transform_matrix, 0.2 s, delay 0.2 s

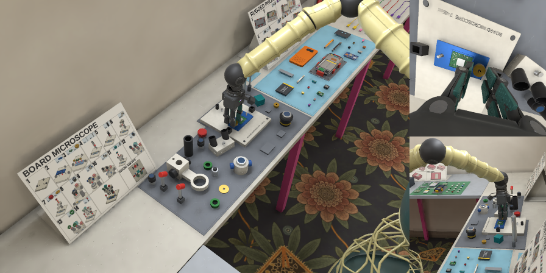R 793 -386 57, 0 0 -100, 43 90 0, 30. Camera 677 793 1204, 13 -67 -73, -98 -20 0
matrix: -0.901 0.434 -0.002 0.793 0.434 0.901 -0.004 -0.386 0.000 -0.005 -1.000 0.057; gripper: 0.030

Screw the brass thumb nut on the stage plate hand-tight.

matrix: -0.829 0.559 -0.004 0.792 0.559 0.829 -0.001 -0.387 0.003 -0.003 -1.000 0.056; gripper: 0.018
